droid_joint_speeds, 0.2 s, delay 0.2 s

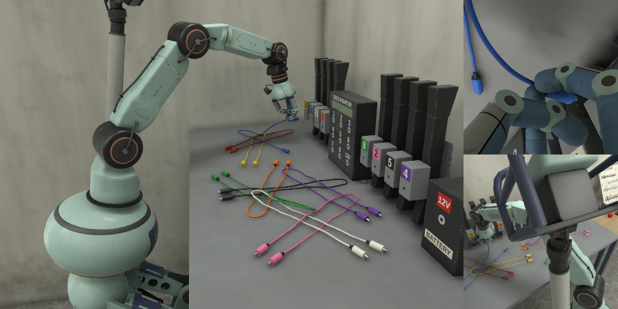R joints -28 26 71 -13 62 33, 552 256 96, 21 -1 -98, 98 -1 21, 13, tips 0 28 103, 8 -1 135, -8 -1 135. Torso joints 140. Base. Camera 197 -1059 447, 9 94 -33, 99 -12 -6

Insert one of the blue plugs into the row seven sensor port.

[0.00, 0.03, -0.05, 0.00, 0.01, -0.01, 0.90, 0.000, 0.000, 0.000, 0.000, 0.000, 0.000, 0.000, 0.000, 0.000, 0.000, 0.000, 0.000, 0.00]
